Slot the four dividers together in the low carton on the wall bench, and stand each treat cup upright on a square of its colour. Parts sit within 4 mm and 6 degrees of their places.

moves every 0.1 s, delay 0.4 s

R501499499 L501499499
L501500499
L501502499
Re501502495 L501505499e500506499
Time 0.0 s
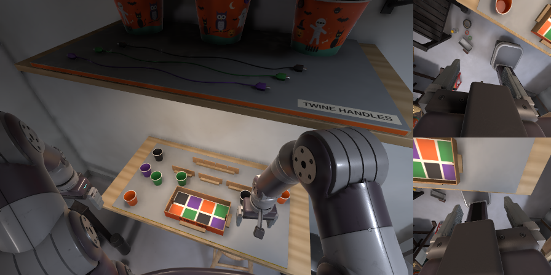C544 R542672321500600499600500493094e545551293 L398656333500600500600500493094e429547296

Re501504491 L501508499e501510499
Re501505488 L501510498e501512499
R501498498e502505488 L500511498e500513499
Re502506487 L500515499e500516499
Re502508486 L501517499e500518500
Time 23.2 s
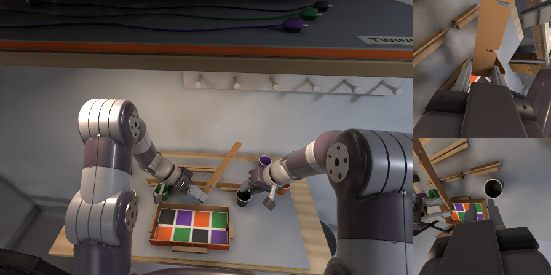C544 R535654344459587526589545489028e553548287 L498661343569571485541444428044e457558322

R492493502506511505500e495500494 L501499498498501501500
R496496501503505502500e497499499
R499499499501502501500e499500500
R500500499e500500500
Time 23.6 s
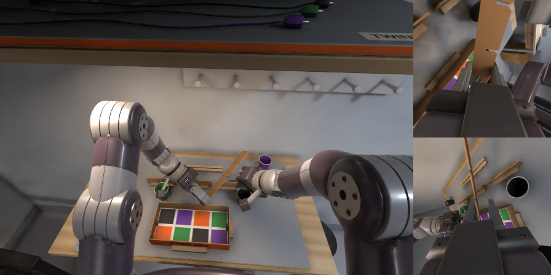C544 R525647348459573555570564468028e549547277 L500659338565568465538432437044e460560324

Re500500500
hold
hold
R500505503499500499500
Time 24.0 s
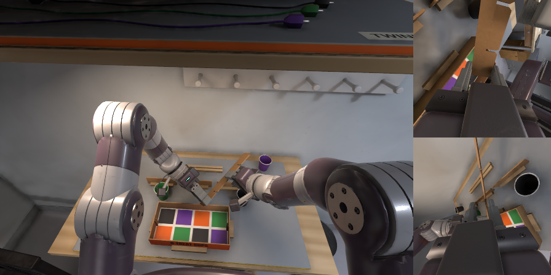C544 R523645349462568563564569464028e548547275 L500659338564568463538431438044e460561325

R499511507498501499500e497505517
R496516511498501499500e495507524
R493516513499501499500e494509526
R493513510e495509520
R496508506
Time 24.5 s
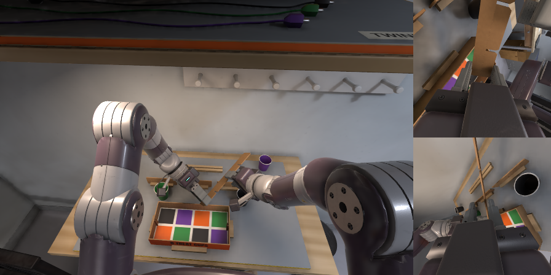C544 R523646350462568562564568464028e548548276 L500659338564568463538431438044e460561325

R498504502500500500500
hold
L500499499
R500498499500500500472
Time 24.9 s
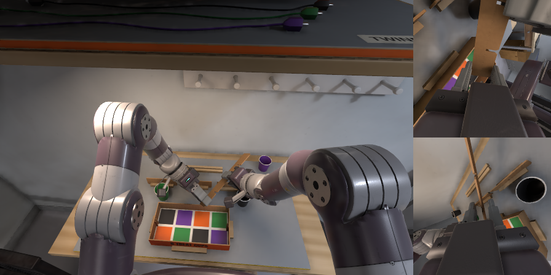C544 R521654355464570561564566462028e546552286 L500660338564568463538431438044e460561325

hold
R500499499
hold
hold
